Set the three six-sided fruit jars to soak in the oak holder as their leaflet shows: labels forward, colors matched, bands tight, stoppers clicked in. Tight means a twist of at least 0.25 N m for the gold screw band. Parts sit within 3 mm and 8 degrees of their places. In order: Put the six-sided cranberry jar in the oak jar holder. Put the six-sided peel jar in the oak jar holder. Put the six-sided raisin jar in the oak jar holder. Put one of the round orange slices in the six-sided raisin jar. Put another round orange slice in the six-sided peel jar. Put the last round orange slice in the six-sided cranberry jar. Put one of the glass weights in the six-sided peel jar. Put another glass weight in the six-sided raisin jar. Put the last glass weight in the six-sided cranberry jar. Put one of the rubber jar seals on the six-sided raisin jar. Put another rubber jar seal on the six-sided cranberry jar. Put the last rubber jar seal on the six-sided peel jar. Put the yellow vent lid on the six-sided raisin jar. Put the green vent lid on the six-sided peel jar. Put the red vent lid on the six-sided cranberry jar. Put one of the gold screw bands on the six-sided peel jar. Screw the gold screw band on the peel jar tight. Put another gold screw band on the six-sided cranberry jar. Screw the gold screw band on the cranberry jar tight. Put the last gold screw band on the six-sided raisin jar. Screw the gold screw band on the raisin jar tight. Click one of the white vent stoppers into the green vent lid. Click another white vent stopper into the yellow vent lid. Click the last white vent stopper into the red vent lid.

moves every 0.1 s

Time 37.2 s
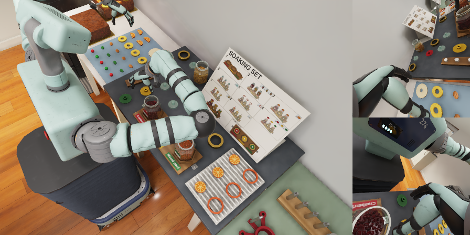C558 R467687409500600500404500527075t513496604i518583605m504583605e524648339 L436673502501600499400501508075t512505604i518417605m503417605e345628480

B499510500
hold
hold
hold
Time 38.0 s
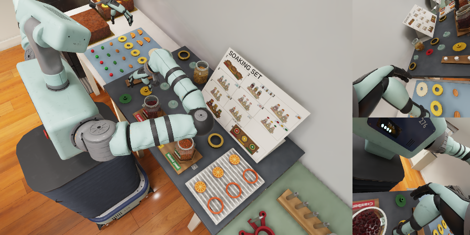C558 R466687410500600500404500527075t513496604i518583605m504583605e522648341 L435673503500600500400500508075t512505604i518417605m503417605e343628482

hold
R500493498
R500486499t500498500i500503500m500502500
R501478501500502500500
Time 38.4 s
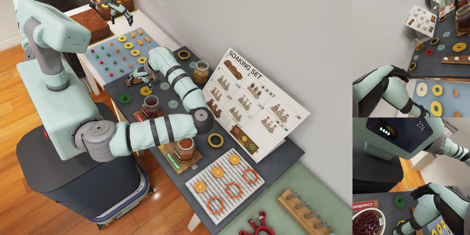C558 R467683410500600500404500528077t513494604i518584605m504584605e522646341 L436672502500600500400500508075t512505604i518417605m503417605e344628482

R504474502500505500500t500498500m500502500
R510483505500511500500
R515494508500516500500
R518500509500518500500
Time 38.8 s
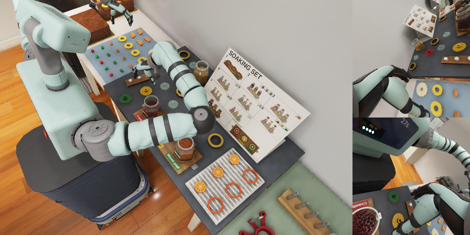C558 R472678413500600500411500545080t513493604i518586605m504585605e522642339 L436672502500600500400500508075t512505604i518417605m503417605e344628482

R518502510501518500500
R518502511501518500500
R518501510500519500500
R517500510500519499500
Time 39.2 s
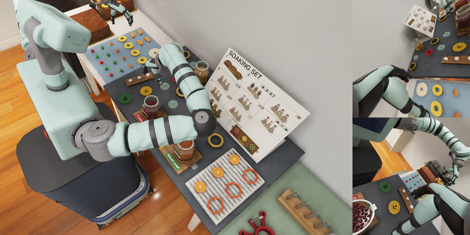C558 R480679418499600499427500569080t513493604i518586605m504585605e522641336 L436672502500600500400500508075t512505604i518417605m503417605e344628482

R517501510501518499500
R518501510501518500500
R518501510500519500500
R518501510501519499500
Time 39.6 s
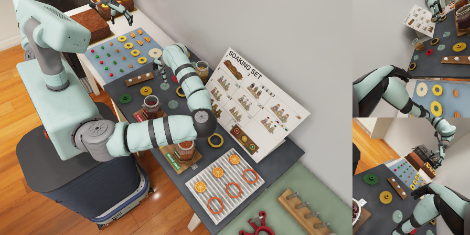C558 R488680423499600500450500586080t513493604i518586605m504585605e522639334 L436672502500600500400500508075t512505604i518417605m503417605e344628482

R517501510501518499500e499493499
R517501510500518500500e498492503
R518501510500519500500
R518501510501519499500
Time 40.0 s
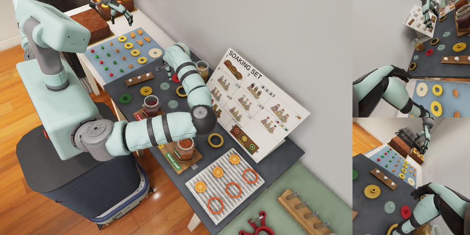C558 R496681428499600500476500597080t513493604i518586605m504585605e521635335 L436672502500600500400500508075t512505604i518417605m503417605e344628482

R517501510501518499500
R517501510501518500500
R517501510500519500500
R518501510500519499500
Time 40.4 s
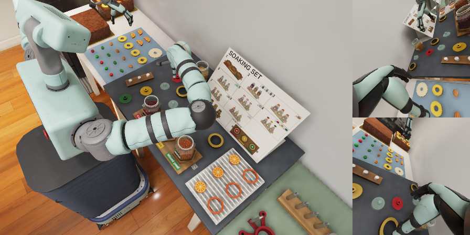C558 R504682434499600500504500600080t513493604i518586605m504585605e520633338 L436672502500600500400500508075t512505604i518417605m503417605e344628482

R518501510501518499500
R517501510501518499500
R517501510500519500500
R518501511500519500500
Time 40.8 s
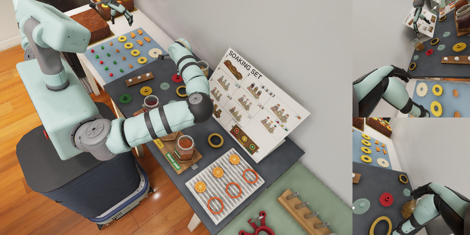C558 R512684439499600500532500595080t513493604i518586605m504585605e519631343 L436672502500600500400500508075t512505604i518417605m503417605e344628482

R518501511500518499500
R517501510500518499500
R517501510501519499500
R518500510501519499500
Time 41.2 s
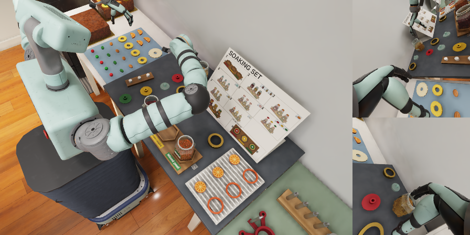C558 R520685444500600500558500582080t513493604i518586605m504585605e517630350 L436672502500600500400500508075t512505604i518417605m503417605e344628482

R518501510500519500500
R517501510500518500500e490498523
R517501510500518499500
R517501510500519499500
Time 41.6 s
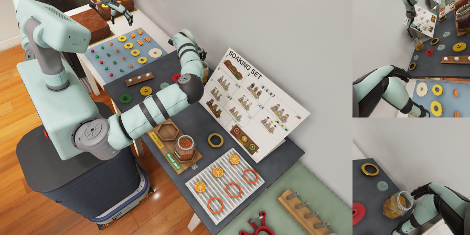C558 R528686449499600500578500562080t513493604i518586605m504585605e513629359 L436672502500600500400500508075t512505604i518417605m503417605e344628482

R517501510500518499500
R516501510500517499500
R515501509500517499500
R513502507500515499500
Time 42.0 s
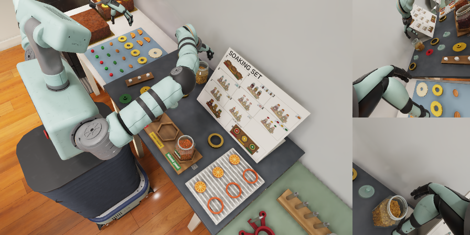C558 R535687454500600500592500540080t513493604i518586605m504585605e507631369 L436672502500600500400500508075t512505604i518417605m503417605e343628482

R510504505501511500500
R507507503501507500500
R503508501500504500500
R501504499500502499500
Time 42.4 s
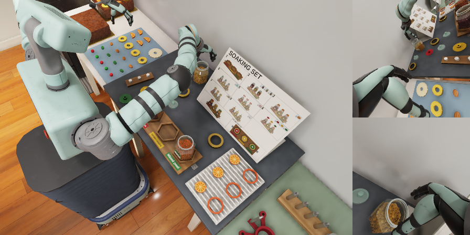C558 R538690456500600500595500530080t513493604i518586605m504585605e504635374 L436672502500600500400500508075t512505604i518417605m503417605e343628482

hold
hold
hold
hold
R499500500500494500500
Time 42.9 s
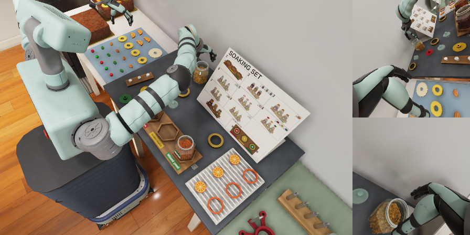C558 R538690456500600500595500530080t513493604i518586605m504585605e504635374 L436672502500600500400500508075t512505604i518417605m503417605e343628482

R498502502500489501500
R498506500500492501500
R499510499
R500513498
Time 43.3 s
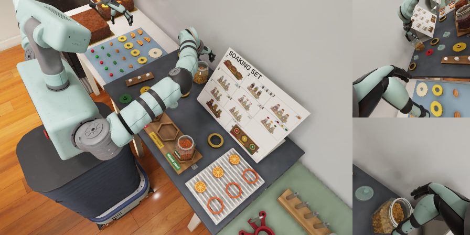C558 R538693457500600500592500540080t513493604i518586605m504585605e506637373 L436672502500600500400500508075t512505604i518417605m503417605e343628482

R499515498
R499511499
R499506499
R500503498
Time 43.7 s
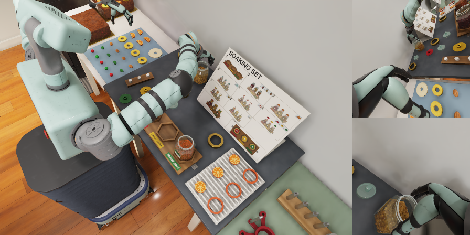C558 R538699457500600500592500540080t513493604i518586605m504585605e506640374 L436672502500600500400500508075t512505604i518417605m503417605e343628482

R500501497
hold
hold
Rt500503500i500496500m500498500
Rt500505500i500494500m500495500
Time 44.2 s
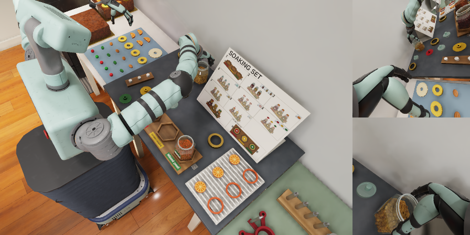C558 R538700457499600500592500540078t513494605i518585605m504585605e506641373 L436672502500600500400500508075t512505604i518417605m503417605e343628482

Rt500505500
Rt500504500i500495500m500495500
Rt500505500i500494500m500495500
Rt500505500i500494500m500495500
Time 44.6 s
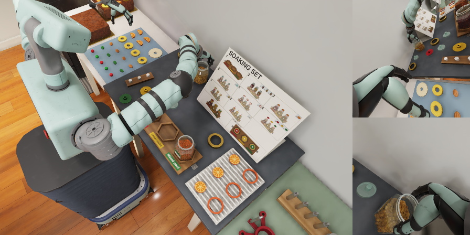C558 R538700457499600500592500540066t513500605i518577605m504579605e506641374 L436672502500600500400500508075t512505604i518417605m503417605e343628482

Rt500505500i500495500m500495500
Rt500504500i500499500m500495500
Rt500505500m500495500
Rt500499500m500495500
Rt500509500i500492500m500497499
Rt501520499i500485500m500494499
R499497499t501530496i500480498m500491498
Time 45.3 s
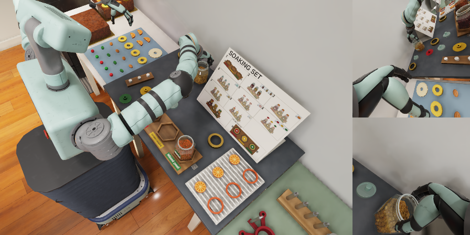C558 R538700457499600500592500540056t513504605i518573605m504573605e506641374 L436672502500600500400500508075t512505604i518417605m503417605e343628482

R499492498m500491499
R499485498i499480498m500490499
R498474495500498500500e500486496 L499498498
R496464491500496500500e502478491
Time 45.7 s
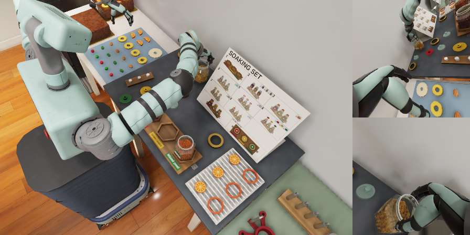C558 R538695456499600500591501541055t512505605i518573605m503573605e506637372 L436673503500600500400500508075t512505604i518417605m503417605e343628482

R492457483500491500500
R488454475500486500500t503529495
R486453470500484500500
R485456469500483500500
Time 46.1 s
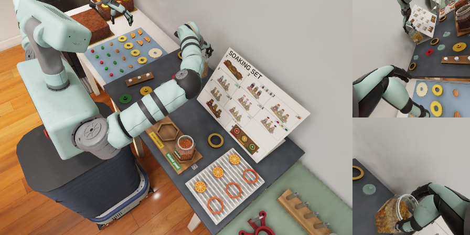C558 R533676447500600500582500557055t513505605i518573605m503573605e511625358 L436672502500600500400500508075t512505604i518417605m503417605e343628482

R485467469500482501500
R485480469499481501500
R485491468499481501500
R485497468500482501500
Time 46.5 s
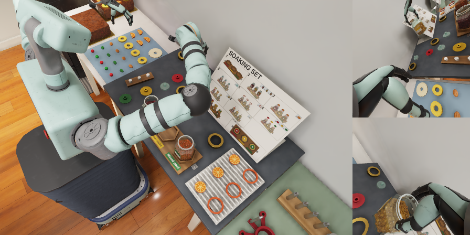C558 R527668434500600500563500578055t514506605i518573605m503573605e516622341 L436672502500600500400500508075t512505604i518417605m503417605e343628482

R484502468500482501500
R484505468499481501500
R485507468499481501500
R485507468500481500500t500528495m501490498
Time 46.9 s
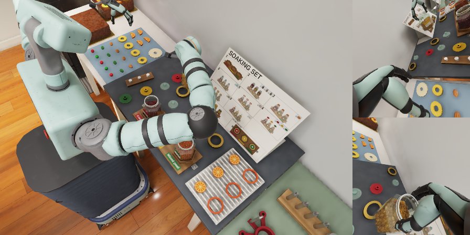C558 R520671421500600500539500592055t514506605i518573605m503573605e519625325 L436672502500600500400500508075t512505604i518417605m503417605e343628482

R484507469500481500500e501509468
R484508469499481501500e499507470
R484508469499482501500
R484508468500482501500
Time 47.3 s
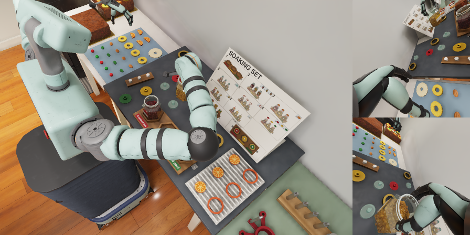C558 R513675408500600500512500599055t512505604i518573606m504573605e519629311 L436672502500600500400500508075t512505604i518417605m503417605e343628482

R485507468500481501500
R485507468499481501500
R484507469499481501500
R484508469500481501500
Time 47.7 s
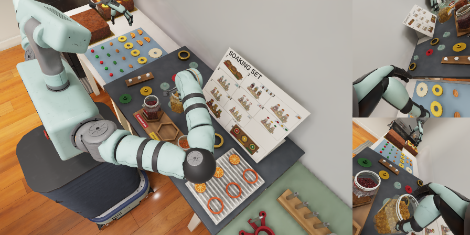C558 R507679394500600500484500599055t512505604i518572606m504573605e516632299 L436672502500600500400500508075t512505604i518417605m503417605e343628482

R484508469500481500500t503529496
R484507469499482500500
R485507470499482501500
R486507472500483501500
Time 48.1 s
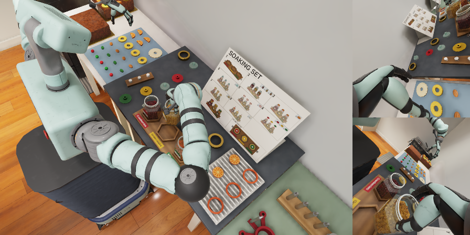C558 R500684381500600500457500590055t513505605i518572606m504572605e511634288 L436672502500600500400500508075t512505604i518417605m503417605e344628482

R488507477500486501500
R490507481499488500500
R493508487499492500500
R496507493499496501500
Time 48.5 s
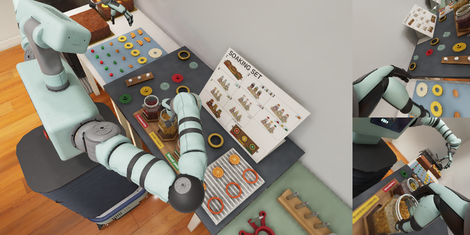C558 R496688373500600500442500582054t513505605i518572606m504572605e508635283 L436672502500600500400500508075t512505604i518417605m503417605e344628482

R498503497
R499499499500500500500
R499498499
hold
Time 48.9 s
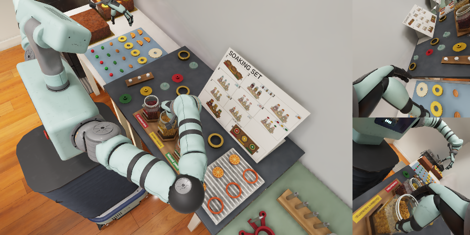C558 R496690373499600500441500581054t513505605i518572606m504572605e508635283 L436672502500600500400500508075t512505604i518417605m503417605e344628482

hold
hold
R499497500
hold
R498497500
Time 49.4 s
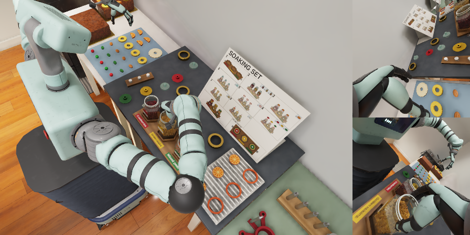C558 R496690373499600500441500581055t513505605i518572606m504572605e508635283 L436672502500600500400500508075t512505604i518417605m503417605e344628482

hold
hold
hold
R500499498500501499500
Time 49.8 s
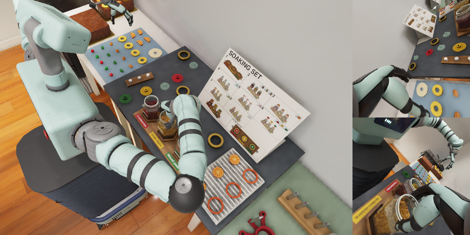C558 R495690373500600500441500581055t513505605i518572606m504572605e508635284 L436672502500600500400500508075t512505604i518417605m503417605e344628482

R500501497500503499500
R499503498
R499505499
R499506499
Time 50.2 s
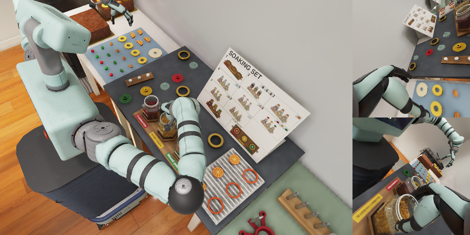C558 R496693372500600500443500582055t513505605i518572606m504572605e508636283 L436672502500600500400500508075t512505604i518417605m503417605e344628482

R499506499
R499506499
R499505499
R499502499
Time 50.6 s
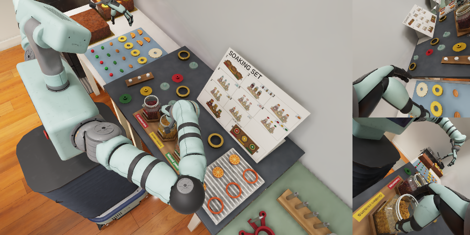C558 R496696372500600500443500582055t513505605i518572606m504572605e509637283 L436672502500600500400500508075t512505604i518417605m503417605e344628482

R499500500
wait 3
R499500499t500515499i499491499m500495499
Rt499500500i500500501m500500501
Rt500499500i500501500m500501500
Rt500499500i500502500m500502500
